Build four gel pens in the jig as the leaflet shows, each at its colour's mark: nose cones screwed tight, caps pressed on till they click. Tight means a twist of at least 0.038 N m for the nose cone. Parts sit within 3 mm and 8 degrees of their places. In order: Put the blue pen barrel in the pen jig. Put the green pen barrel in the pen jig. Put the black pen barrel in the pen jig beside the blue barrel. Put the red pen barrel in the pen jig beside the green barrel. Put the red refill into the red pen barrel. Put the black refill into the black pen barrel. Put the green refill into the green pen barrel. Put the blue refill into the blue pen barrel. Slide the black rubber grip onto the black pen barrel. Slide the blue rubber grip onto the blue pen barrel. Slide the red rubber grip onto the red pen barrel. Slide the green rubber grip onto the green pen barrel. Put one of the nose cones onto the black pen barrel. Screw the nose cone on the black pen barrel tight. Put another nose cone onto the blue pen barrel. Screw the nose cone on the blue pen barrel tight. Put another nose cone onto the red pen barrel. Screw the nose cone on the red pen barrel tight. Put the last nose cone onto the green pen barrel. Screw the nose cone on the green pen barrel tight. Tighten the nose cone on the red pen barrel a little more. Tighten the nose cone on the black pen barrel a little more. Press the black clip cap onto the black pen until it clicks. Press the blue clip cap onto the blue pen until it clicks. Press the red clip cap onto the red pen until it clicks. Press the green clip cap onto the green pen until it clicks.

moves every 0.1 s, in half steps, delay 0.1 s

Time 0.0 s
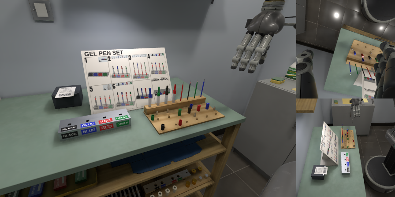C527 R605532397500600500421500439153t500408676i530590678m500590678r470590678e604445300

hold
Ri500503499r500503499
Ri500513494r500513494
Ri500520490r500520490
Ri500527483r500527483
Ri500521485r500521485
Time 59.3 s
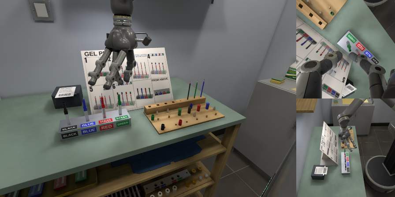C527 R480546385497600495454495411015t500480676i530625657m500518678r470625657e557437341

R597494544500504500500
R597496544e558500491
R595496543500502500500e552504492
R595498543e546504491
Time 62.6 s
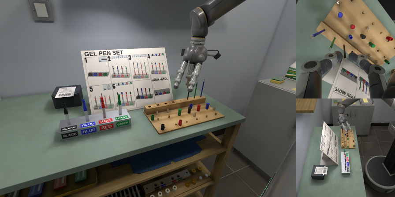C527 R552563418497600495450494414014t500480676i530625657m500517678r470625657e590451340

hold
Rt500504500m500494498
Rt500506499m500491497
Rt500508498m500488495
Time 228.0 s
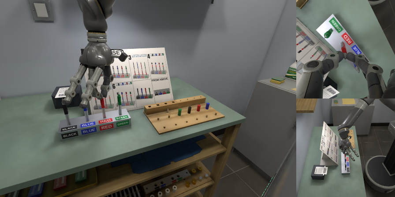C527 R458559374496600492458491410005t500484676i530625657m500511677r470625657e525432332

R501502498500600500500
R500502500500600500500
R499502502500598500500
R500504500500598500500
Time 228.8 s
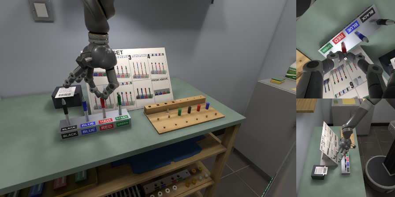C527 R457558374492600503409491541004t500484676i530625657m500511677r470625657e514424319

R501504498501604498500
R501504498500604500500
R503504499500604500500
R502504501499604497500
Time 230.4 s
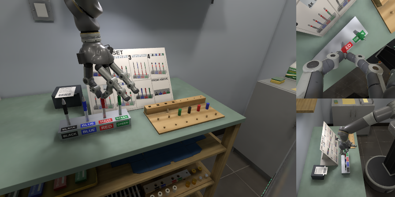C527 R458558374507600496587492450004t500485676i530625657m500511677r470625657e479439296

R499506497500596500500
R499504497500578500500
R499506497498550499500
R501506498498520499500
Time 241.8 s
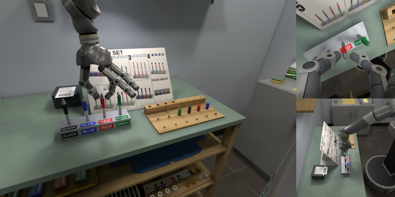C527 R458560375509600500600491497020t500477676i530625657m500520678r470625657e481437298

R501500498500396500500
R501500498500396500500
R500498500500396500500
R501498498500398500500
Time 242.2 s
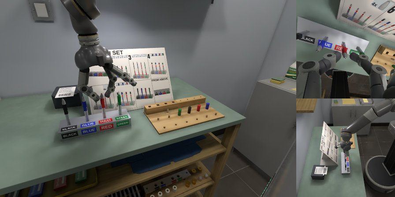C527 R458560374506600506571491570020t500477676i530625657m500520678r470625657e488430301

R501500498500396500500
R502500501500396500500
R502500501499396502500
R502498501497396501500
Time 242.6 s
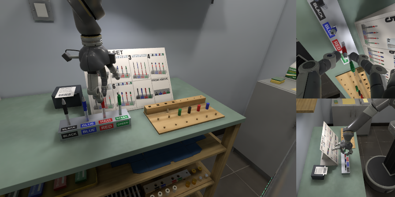C527 R458560374501600509508491599020t500477676i530625657m500520678r470625657e497425306

R502498501500396500500
R500500500500398500500
R500500500500398500500
R502500501498398499500
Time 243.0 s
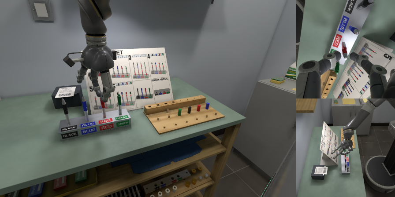C527 R458559374494600507426491567020t500477676i530625657m500520678r470625657e508423314

R502500501497400501500
R502500501499400502500
R501500503500402500500
R500502500500402500500
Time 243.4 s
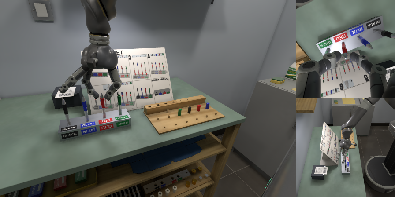C527 R458559374491600500401491495020t500477676i530625657m500520678r470625657e518425323

R500502500498400499500
R501500503498400499500
R499500502500402500500
R498500499500402500500
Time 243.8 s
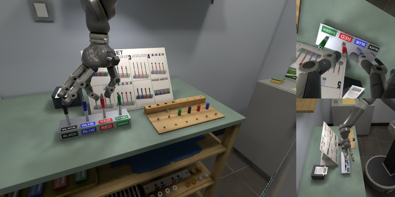C527 R458559375494600494432492427020t500477676i530625657m500520678r470625657e524430330

R498500499500400500500
R500500500500410500500
R500500500500426500500
R500500500498450499500
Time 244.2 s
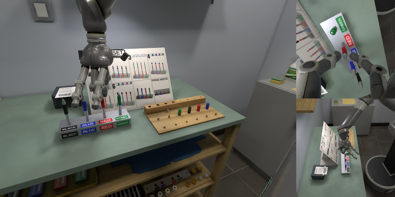C527 R458559374500600492497492400020t500477676i530625657m500520678r470625657e526434334

R500500500498478499500
hold
hold
Rt500506500m500489499
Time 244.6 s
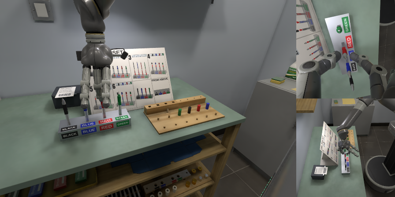C527 R458559375501600491513491401020t500477676i530625657m500520678r470625657e526436335

Rm500488498
Rt500505500m500488497
Rt500504500m500492497
Rt500506499m500488495
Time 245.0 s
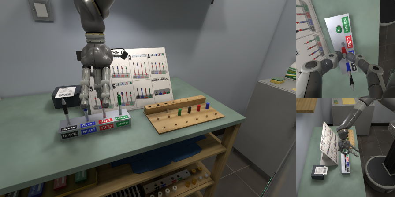C527 R458559375501600491513491401007t500481677i530625657m500511677r470625657e526436335

Rt500508499m500485494
Rt500510497m500484493
Rt500512496m500484492
Rt500513494m500483492
Rt500515493
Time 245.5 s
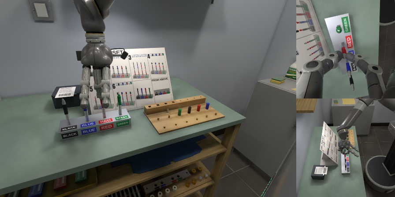C527 R458559375501600491513491401005t500482677i530625657m500510677r470625657e526436335

hold
hold
hold
R498500499500526500500
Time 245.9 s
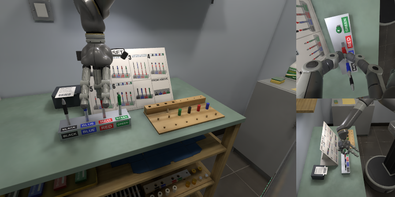C527 R458559374501600491513491401005t500483676i530625657m500511677r470625657e526436335

R499500497500556500500
R499500497502578501500
R500500500502594501500
R500500500500600500500
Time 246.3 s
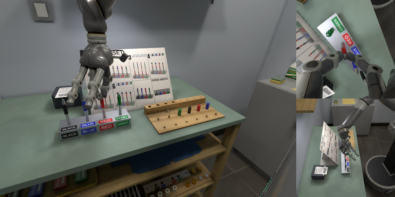C527 R458559374497600492466491406005t500483676i530625657m500511677r470625657e525434334

R499500497500598500500
R501500498500598500500
R500500500500600500500
R499500502500600500500
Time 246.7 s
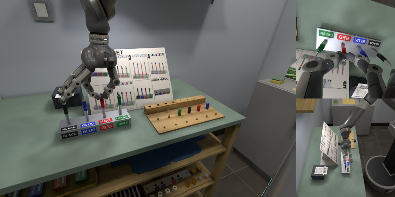C527 R458559374492600496410491456004t500484675i530625657m500511677r470625657e522429329

R499500502500600500500
R502500501500598500500
R502500501500598500500
R500502500500600500500
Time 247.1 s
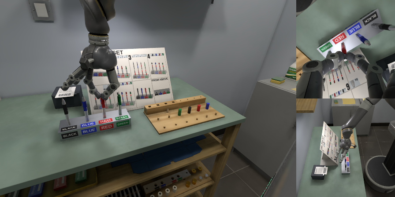C527 R457559374491600502403491522004t500484675i530625657m500511677r470625657e516425322

R500502500501602498500
R502500501501604498500
R502500501500604500500
R503502499500604500500
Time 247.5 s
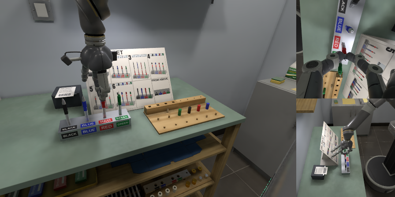C527 R457559375496600508457491590004t500484675i530625657m500511677r470625657e506423313

R503502499501604498500
R503502499501604498500
R503502499501604498500
R503502499500604500500
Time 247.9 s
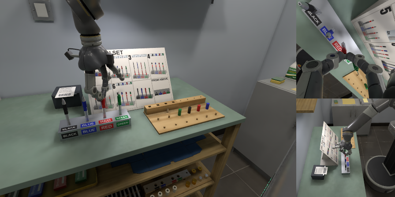C527 R457559375502600508526491596004t500484675i530625657m500511677r470625657e495426305

R503502499500604500500
R502502496498604499500
R500502496498604499500
R500502496500604500500
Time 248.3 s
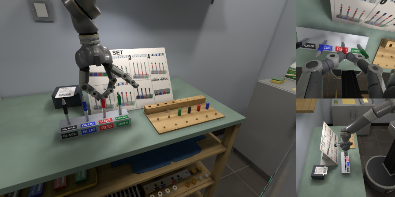C527 R458559375508600503592492538004t500484675i530625657m500511677r470625657e487431300

R500502496500604500500
R498502495498604499500
R498504495498604499500
R500504496500604500500
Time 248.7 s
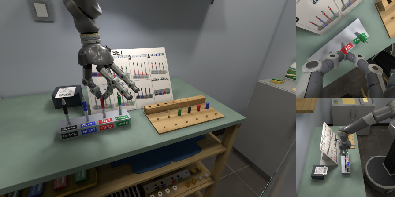C527 R458559375508600497591491459003t500484675i530625657m500510677r470625657e480438297

R500502496500604500500
R497502496499594502500
R496504498499576502500
R496504498498550499500
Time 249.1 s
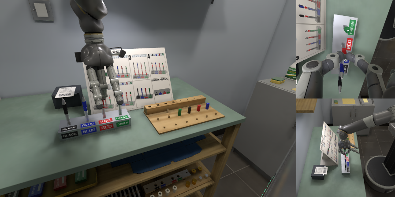C527 R458559374503600492538492408003t500485675i530625657m500510677r470625657e475444295

R495504497498522499500
hold
hold
Rt500499501m500497499
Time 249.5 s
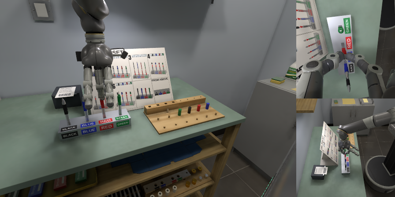C527 R458559374503600491522491403003t500485675i530625657m500510677r470625657e474446294

Rt500499500m500499500
Rm500501500
Rt500500499m500501500
R498502499t500498499m500503499
Rm500502500
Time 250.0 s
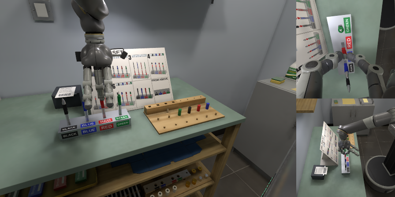C527 R458559374502600491522491403007t500482676i530625657m500512677r470625657e474446294

Rm500501500
hold
hold
Rt500501500m500502500
Rt500500501m500503501
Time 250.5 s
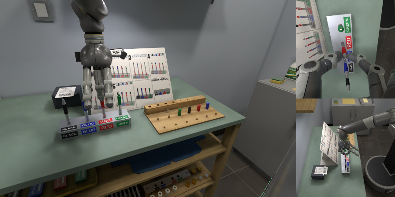C527 R458560374502600491523491403011t500480675i530625657m500514677r470625657e474446294

hold
R500498500
R500488500m500501500
R500472500
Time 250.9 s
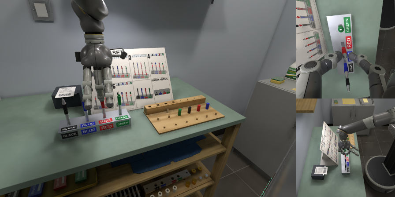C527 R458560374502600491523491403013t500480676i530625657m500517678r470625657e474446294

R503452499
R504440500500496500500
R519444506500474500500
R534456512499448502500
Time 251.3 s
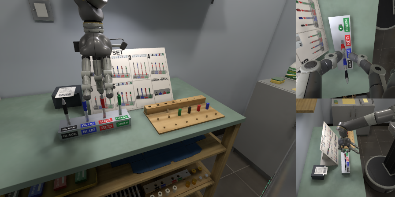C527 R458550374502600492524491403014t500480676i530625657m500517678r470625657e476440292

R543474517499434502500
R546492516499428502500
R542504514499426502500
R540506515499424502500
